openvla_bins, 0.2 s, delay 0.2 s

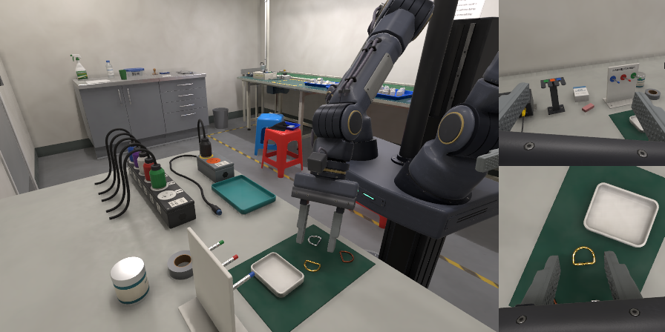R 125 140 511, -17 99 3, -90 -17 41, 47. L 335 12 309, -94 22 -27, -33 -28 90, 110. Camera 403, -2 -91 -42

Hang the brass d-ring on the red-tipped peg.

127 140 131 128 128 128 109 128 128 128 128 128 128 255
